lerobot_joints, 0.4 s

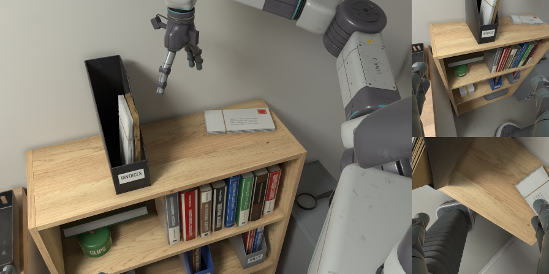R joints 140 69 -127 85 -76 98 -70, 488 -463 1335, 7 0 -100, -15 -99 -1, 126, tips 0 -75 145, 12 74 147, -12 75 146. L joints 24 39 -16 121 -97 68 -115, 448 62 1262, 32 -82 -47, -92 -38 3, 126, tips 0 75 145, 12 -74 147, -12 -74 147. Torso joints 418. Camera 113 239 1822, 30 -70 -65, -91 -40 1
{"right_j1.pos": 140.1, "right_j2.pos": 69.4, "right_j3.pos": -126.8, "right_j4.pos": 84.6, "right_j5.pos": -76.2, "right_j6.pos": 98.1, "right_j7.pos": -70.2, "right_grip.pos": 100, "right_thumb_x.pos": 0.0, "right_thumb_y.pos": -75.1, "right_thumb_z.pos": 145.3, "right_index_x.pos": 11.5, "right_index_y.pos": 73.8, "right_index_z.pos": 146.9, "right_middle_x.pos": -11.5, "right_middle_y.pos": 74.5, "right_middle_z.pos": 146.4, "left_j1.pos": 24.5, "left_j2.pos": 39.2, "left_j3.pos": -16.5, "left_j4.pos": 120.6, "left_j5.pos": -97.4, "left_j6.pos": 68.1, "left_j7.pos": -115.1, "left_grip.pos": 100, "left_thumb_x.pos": 0.0, "left_thumb_y.pos": 75.2, "left_thumb_z.pos": 145.4, "left_index_x.pos": 11.5, "left_index_y.pos": -74.1, "left_index_z.pos": 146.5, "left_middle_x.pos": -11.5, "left_middle_y.pos": -74.1, "left_middle_z.pos": 146.5, "t1.pos": 418.1}

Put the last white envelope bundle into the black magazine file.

{"right_j1.pos": 142.2, "right_j2.pos": 89.5, "right_j3.pos": -122.9, "right_j4.pos": 94.1, "right_j5.pos": -85.2, "right_j6.pos": 98.7, "right_j7.pos": -45.5, "right_grip.pos": 100, "right_thumb_x.pos": 0.0, "right_thumb_y.pos": -75.1, "right_thumb_z.pos": 145.2, "right_index_x.pos": 11.5, "right_index_y.pos": 73.7, "right_index_z.pos": 146.9, "right_middle_x.pos": -11.5, "right_middle_y.pos": 73.6, "right_middle_z.pos": 146.4, "left_j1.pos": 24.4, "left_j2.pos": 39.2, "left_j3.pos": -16.5, "left_j4.pos": 120.5, "left_j5.pos": -97.5, "left_j6.pos": 68.1, "left_j7.pos": -115.2, "left_grip.pos": 100, "left_thumb_x.pos": 0.0, "left_thumb_y.pos": 75.2, "left_thumb_z.pos": 145.4, "left_index_x.pos": 11.5, "left_index_y.pos": -74.1, "left_index_z.pos": 146.5, "left_middle_x.pos": -11.5, "left_middle_y.pos": -74.1, "left_middle_z.pos": 146.5, "t1.pos": 418.9}
